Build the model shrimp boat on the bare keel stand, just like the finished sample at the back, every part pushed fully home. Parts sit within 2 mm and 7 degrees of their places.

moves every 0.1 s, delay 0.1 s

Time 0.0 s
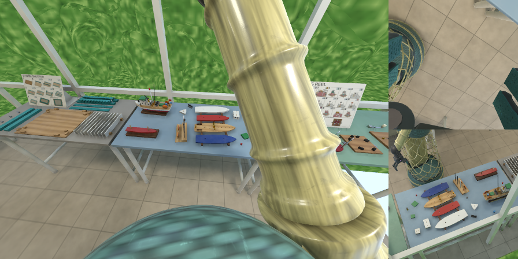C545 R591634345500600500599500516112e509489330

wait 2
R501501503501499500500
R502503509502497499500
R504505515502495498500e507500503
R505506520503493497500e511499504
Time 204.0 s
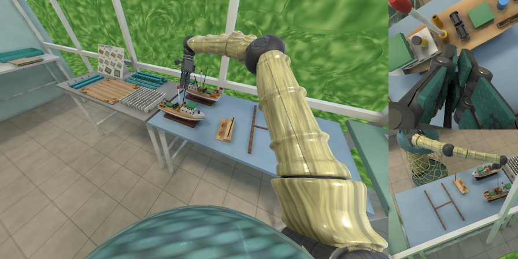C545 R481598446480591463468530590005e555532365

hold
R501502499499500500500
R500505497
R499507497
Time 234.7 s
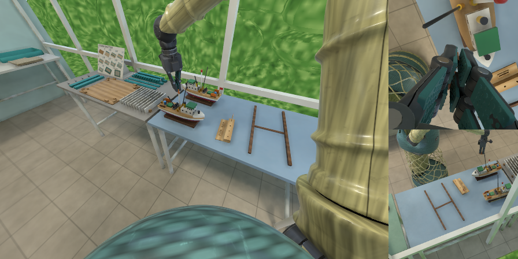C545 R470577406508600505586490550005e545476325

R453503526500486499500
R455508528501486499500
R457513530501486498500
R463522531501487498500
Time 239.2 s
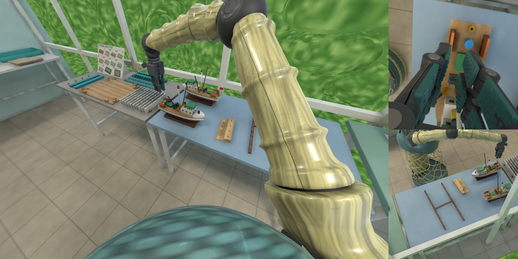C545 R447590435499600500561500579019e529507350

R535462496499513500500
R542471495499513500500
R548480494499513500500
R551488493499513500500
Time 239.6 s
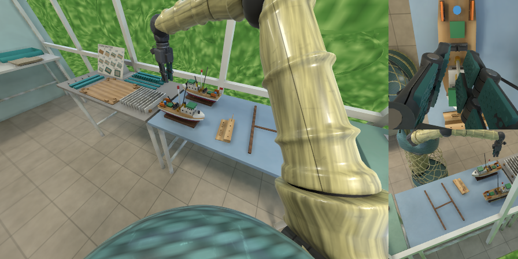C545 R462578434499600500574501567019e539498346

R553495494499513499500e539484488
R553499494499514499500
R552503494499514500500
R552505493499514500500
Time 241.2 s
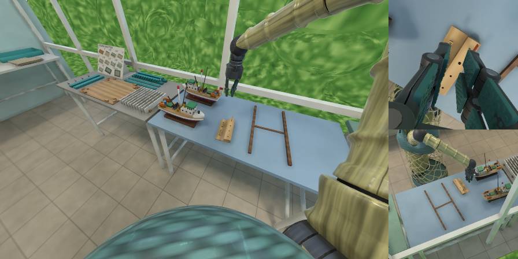C545 R552597422499600497599501488019e593484325

R527544496500511499500e507511508
R517547496500511499500e501513513
R508544497500509499500
R503536498500506500500
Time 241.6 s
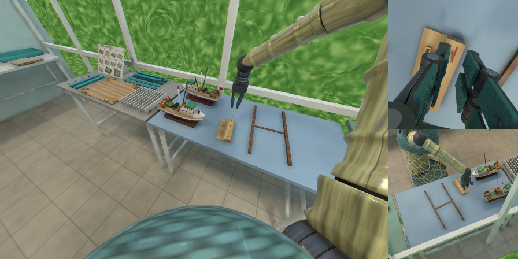C545 R563619420499600497595500470019e597491330

R501520499500504500500
hold
hold
hold
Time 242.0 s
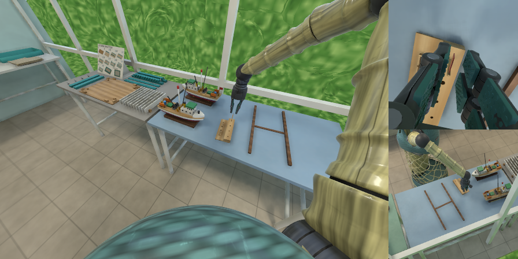C545 R563625420499600497594500466019e596493332

hold
hold
R499509499
R499520498500500499500
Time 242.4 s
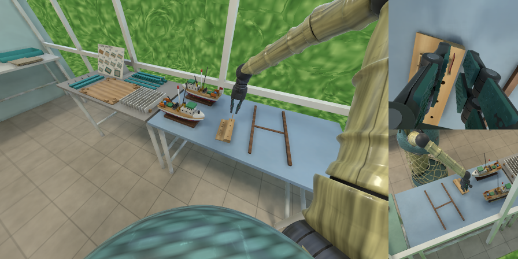C545 R563625420499600497594500466019e596493332

R499526499
R499526499500499499500
R500521498e499510509
R500514498
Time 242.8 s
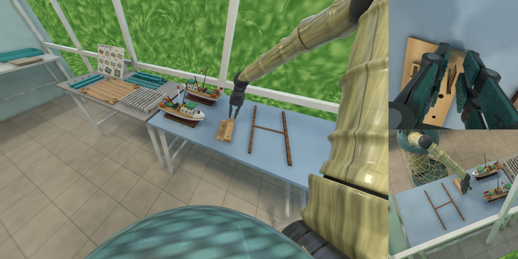C545 R563636419500600497594499467019e593497337

R500507499
R499502500
hold
R500499500500501500481
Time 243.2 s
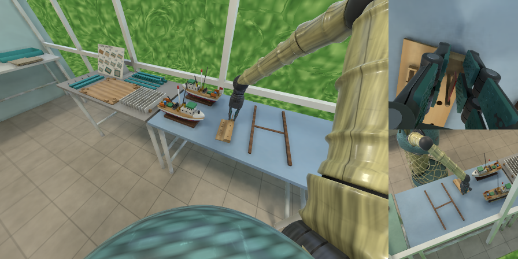C545 R563639419500600497594499467019e593499338

R500499500
R499499500500500500500
hold
R500500499
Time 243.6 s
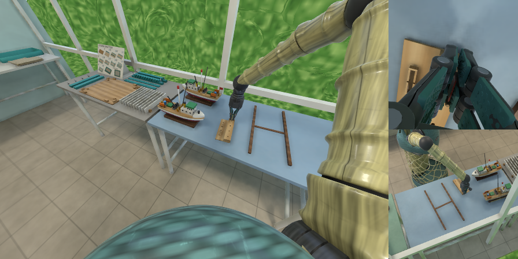C545 R563639419500600497594499467004e593499338

hold
hold
hold
R499484501
R499468501500499500500
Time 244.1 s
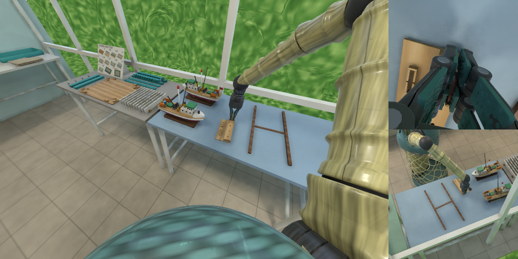C545 R563638419500600497594499467004e593498337

R497456501500496500500e507483482
R495453501500492500500e509484482
R489452504500490500500e504485484
R482453506500490500500e498487488
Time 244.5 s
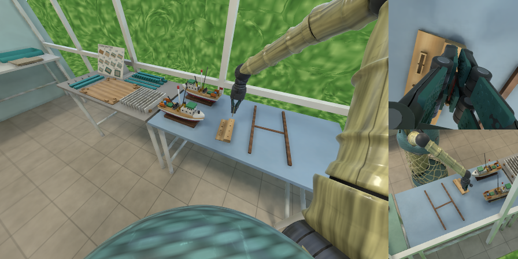C545 R561619420500600498597499475004e596490329

R472457507500490500500
R466462508500490500500
R461467510500489500500
R457471510500488501500
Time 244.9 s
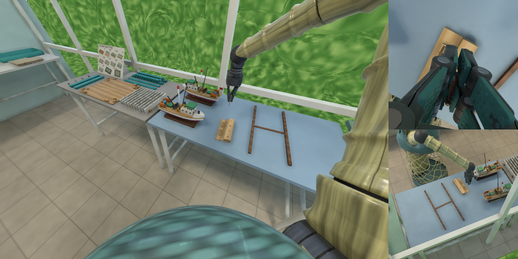C545 R549601423501600498600499490004e590486328

R455475510500488501500e481501508
R454477510500488501500e480502510
R453480511500488500500e477503511
R452481511501487500500
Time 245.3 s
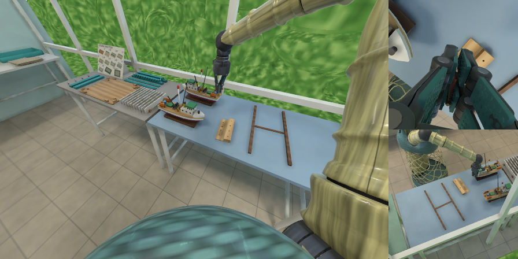C545 R531591427500600498600500507004e582486331

R451483511501487501500
R451484510500487501500
R452485510500487501500
R451486511501487501500
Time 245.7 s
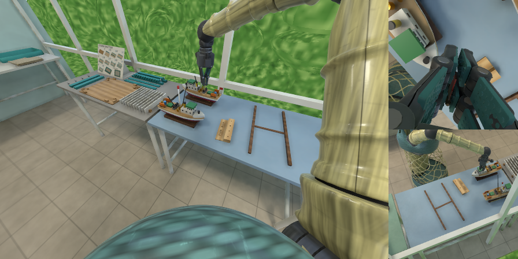C545 R507582433501600498596500529004e566489338

R451487511501487500500e470512514
R450489511501486500500
R450491511501486501500
R449492511500487501500
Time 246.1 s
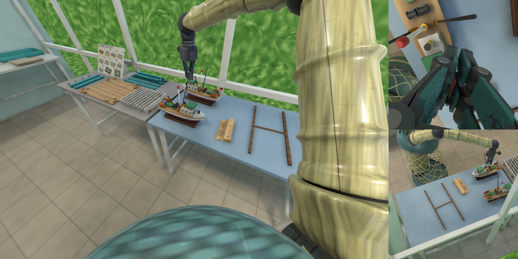C545 R488577437501600499589500546004e555493342

R449495511500488500500
R449499511501488500500
R449504511501487501500
R451508511501488501500e461530513
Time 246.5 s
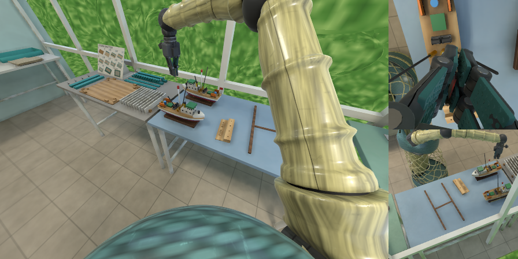C545 R466575442501600498578501562004e537501348

R454518510501488500500e462534512
R459528510501488500500
R466537508501489501500
R475544506501490501500
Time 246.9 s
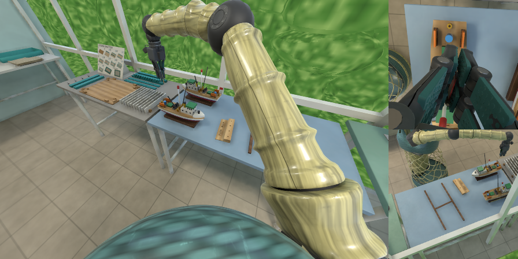C545 R443584448500600499563501578004e516520355

R485549504501490500500
R492550502501491500500
R496545501501492500500
R499537500501494501500e504514508
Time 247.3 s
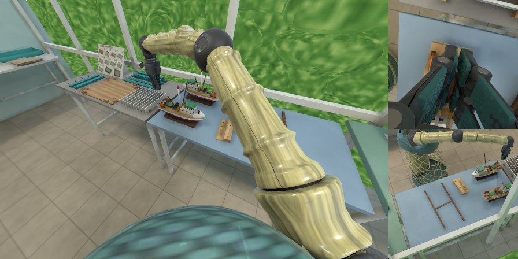C545 R437605449500600499551501586004e512531358

R500520500501497501500e505508506
R500506500500499500500
hold
hold
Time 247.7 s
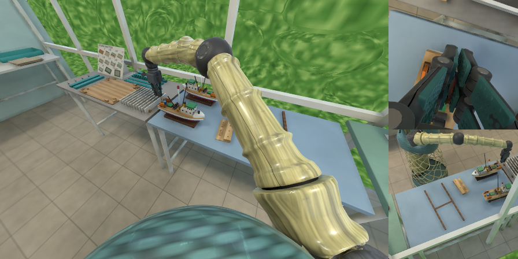C545 R436613449500600500547500588004e513533359

R501502500501500500500
R502505499501500501500
R502506499
R500505500
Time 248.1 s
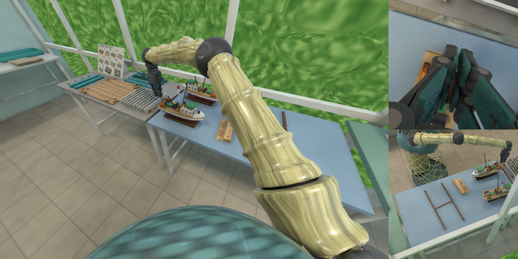C545 R437615449499600501547500588004e514533360

hold
hold
hold
R500505499
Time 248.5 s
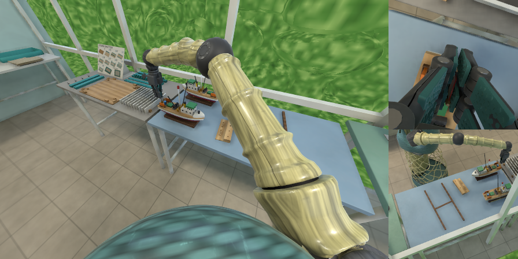C545 R437616449499600500547500588004e514533360

R500510499
R500509500
R500506500
hold
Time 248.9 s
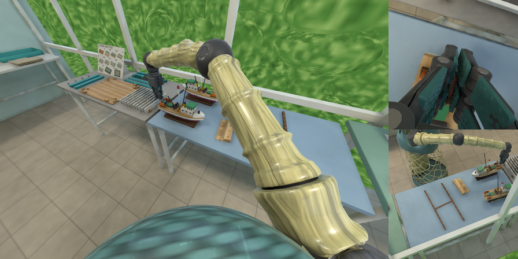C545 R437619449499600500547500588004e514535360

hold
R500501500
R500500500500500500510
R500500500500500500509
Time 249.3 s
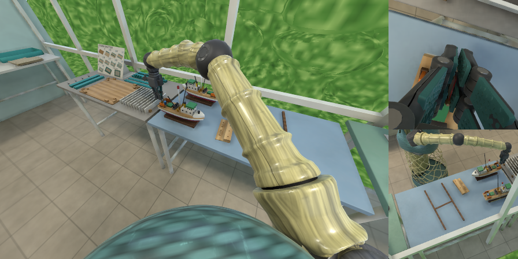C545 R437619449499600500547500588004e514535360

hold
hold
R500497499
R500486499
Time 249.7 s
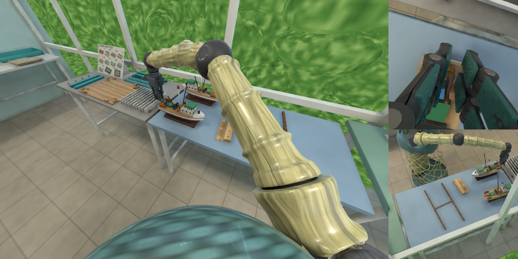C545 R437619449499600500547500588016e514534360

R500474499
R500463499
R500458500500500500540
R500457500500500500540
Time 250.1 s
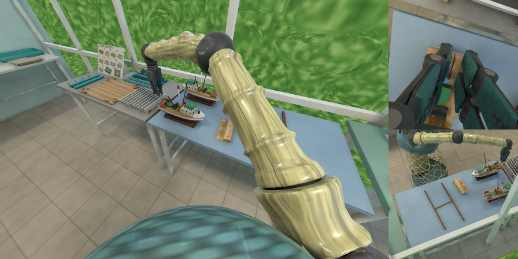C545 R437604449499600501547500588020e514528358

R500458500500500500540e499488495
R500464499500500500540e499491496
R500472500500500500540e498494496
R500485500500500500540
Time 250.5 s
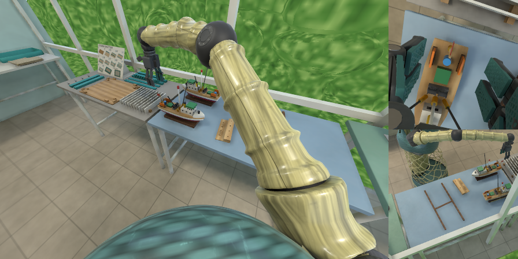C545 R437589449499600501547500588083e514524356

hold
hold
hold
hold
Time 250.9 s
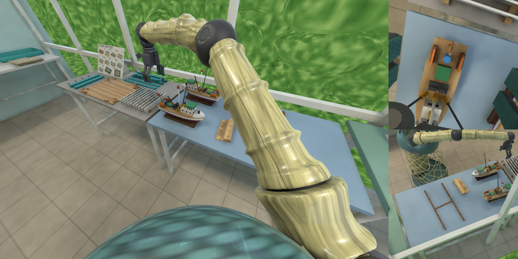C545 R437587449499600501547500588112e513523355

hold
hold
hold
hold
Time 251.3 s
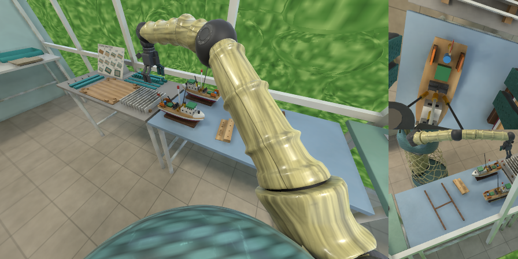C545 R437587449499600501547500588112e513523355

hold
hold
hold
hold
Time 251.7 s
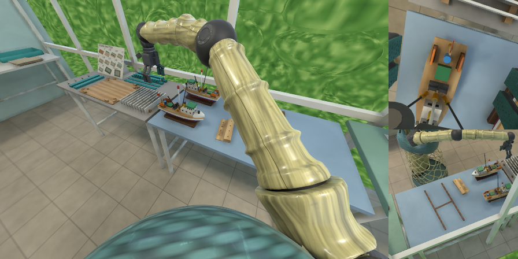C545 R437587449499600501547500588112e513523355

done
